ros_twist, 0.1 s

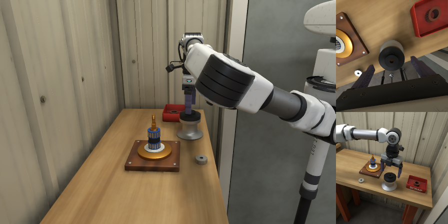R 571 -252 968, 0 -1 -100, -28 -96 0, 100. Camera 679 551 1249, -3 -93 -35, -100 3 -1

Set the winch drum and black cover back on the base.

twist: {linear: {x: 0.009, y: -0.003, z: -0.051}, angular: {x: 0.00, y: 0.00, z: 0.00}}
gripper: {position: 0.100}
